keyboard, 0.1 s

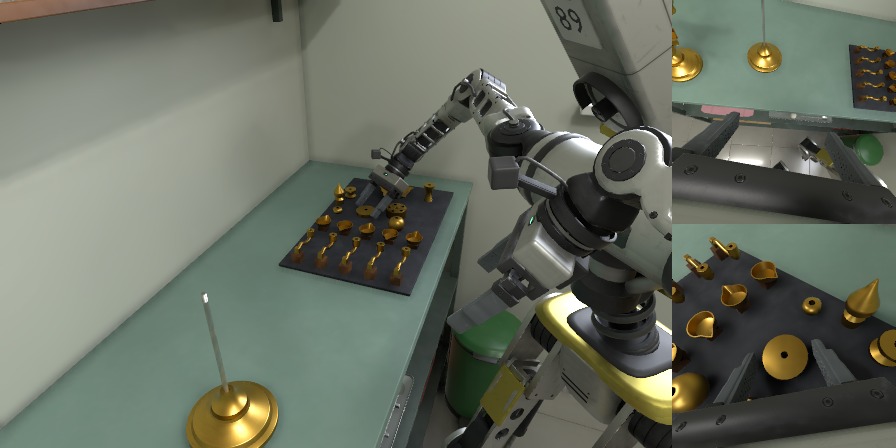R 68 639 1144, -63 69 -35, -49 0 87, 70. L 150 338 410, -50 82 28, 50 0 87, 110. Base. Camera 665, -2 52 86, 100 3 0

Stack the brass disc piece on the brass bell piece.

R> x40
